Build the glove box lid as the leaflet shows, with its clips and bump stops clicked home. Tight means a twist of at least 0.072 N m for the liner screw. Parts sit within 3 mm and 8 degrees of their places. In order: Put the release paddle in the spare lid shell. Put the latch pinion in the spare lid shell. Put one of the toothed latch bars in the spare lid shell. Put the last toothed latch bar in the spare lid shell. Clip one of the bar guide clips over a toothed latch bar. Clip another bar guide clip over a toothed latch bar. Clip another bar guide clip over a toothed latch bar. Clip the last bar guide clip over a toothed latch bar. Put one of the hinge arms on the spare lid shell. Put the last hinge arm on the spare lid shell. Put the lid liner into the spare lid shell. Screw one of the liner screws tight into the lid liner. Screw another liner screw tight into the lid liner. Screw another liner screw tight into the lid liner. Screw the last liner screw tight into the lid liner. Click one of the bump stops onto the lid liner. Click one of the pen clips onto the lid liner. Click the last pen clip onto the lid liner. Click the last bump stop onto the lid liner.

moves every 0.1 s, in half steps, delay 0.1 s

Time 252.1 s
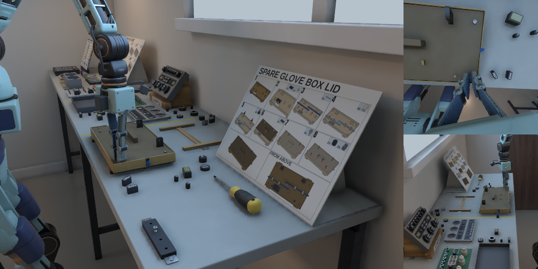C520 R442592471499600495554496416008e400451505

R500502500497616493500
R500502500499616494500e513516547
R500502500499616494500
R500502500497616493500
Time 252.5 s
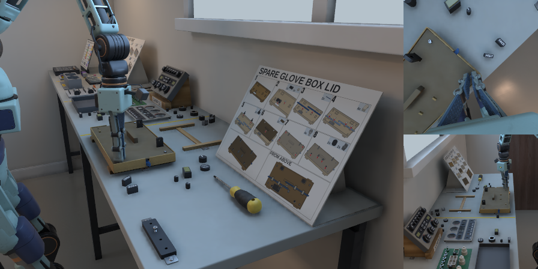C520 R442592471498600494469494405008e402454515

R500502500497616493500
R500502500497616493500
R500502500497616493500e512530551
R500502500497616493500
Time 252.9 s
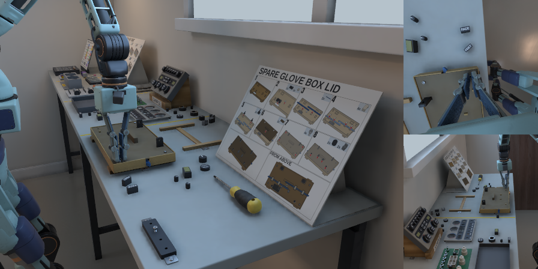C520 R442591471498600494407496464008e405459525

R500502500497616491500
R500504500497618491500e513536547
R500504500499616494500
R500504500499616494500
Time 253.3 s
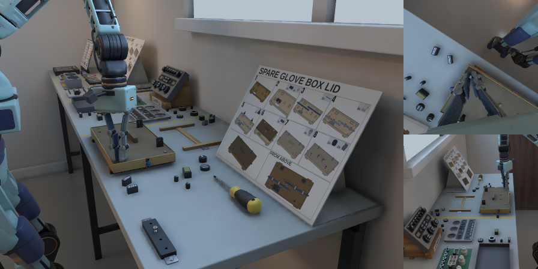C520 R442591471499600494413502550008e407467534

R500504500497614493500e510542542
R500504500497606493500
R502504500497588495500
R502504498498554498500
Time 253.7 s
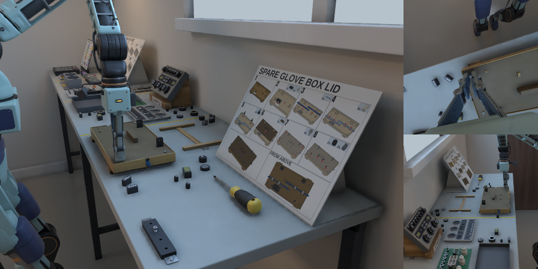C520 R442591471498600494478506597008e409474542

hold
hold
hold
R500500500500500500500
hold
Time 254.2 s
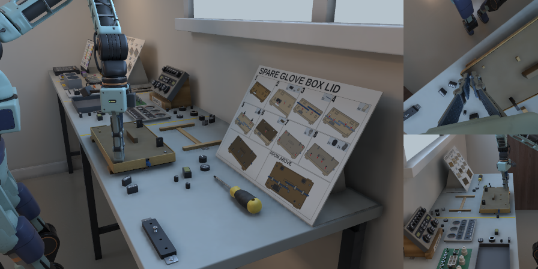C520 R442591471498600494493506600008e409475542

hold
hold
R500500500500498500510
R502502498500498500505
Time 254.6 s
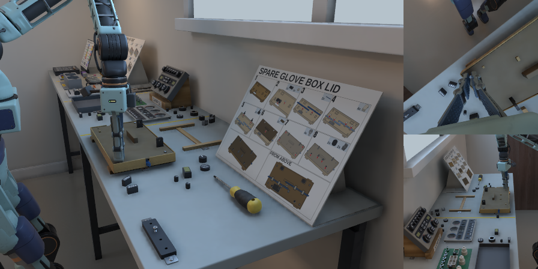C520 R442591471498600494493506600010e409475542

hold
hold
hold
hold
R500502500500486500500
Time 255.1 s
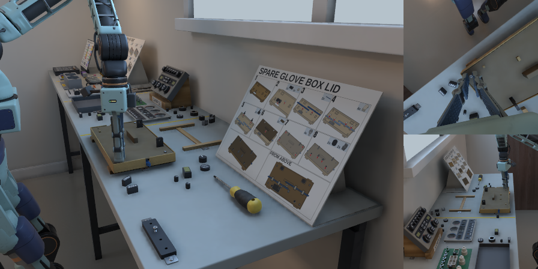C520 R442591471498600494492506600013e409475542

R500500502500450502500
R500500502501418504500
R498500500501396506500e493468468
R498500498501388508500
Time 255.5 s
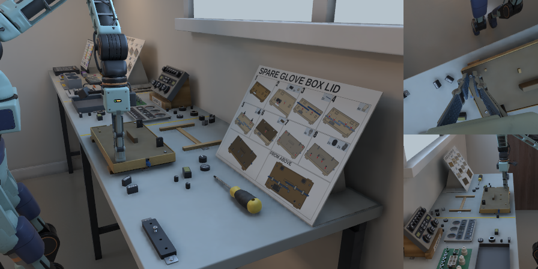C520 R442591471499600493451505587013e407469537

R500500500501384508500
R502498500503384509500
R500498500503382509500
R500500500503382507500e489470456
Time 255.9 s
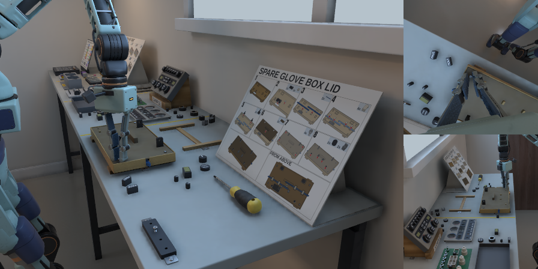C520 R442591471498600493401499517013e405461528

R500500500503384507500
R500500500501384506500
R500498500501384506500
R498500500501384508500
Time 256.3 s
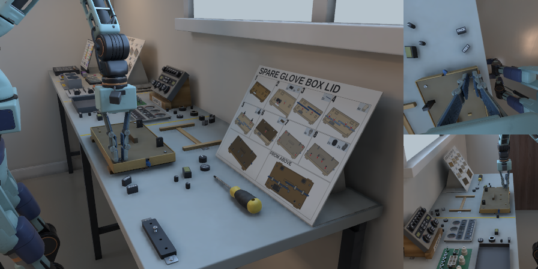C520 R442591471499600494425495434013e403456518

R500500500501384508500
R500500500503382509500
R500498500503384507500e492486460
R500500500503384507500
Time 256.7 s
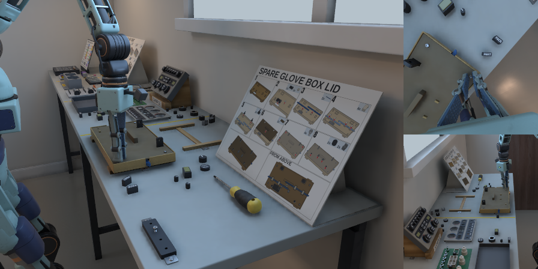C520 R442591471498600494504494400013e400452509

R500500500501386506500
R500500500501386506500
R500500500501384508500
R500500500503382509500
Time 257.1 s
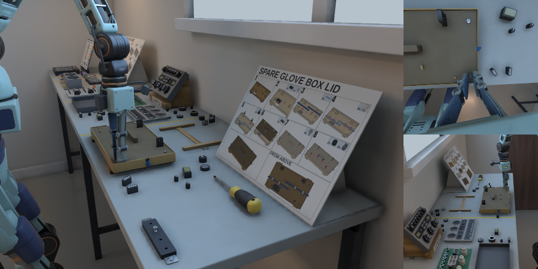C520 R442591471499600493579497439013e399450500

R500500500503382507500
R498498500501386506500
R498500500501386506500e493498470
R500502500503388507500
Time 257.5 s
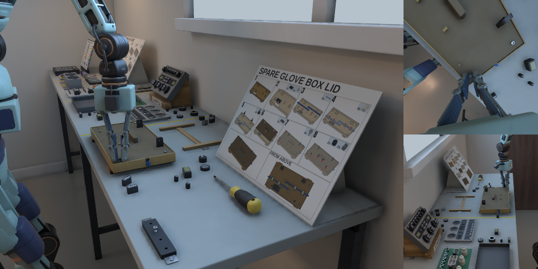C520 R442591471499600493597503523013e396449492

R500502500503398507500
R500500500501422504500
R500500502500458502500
hold
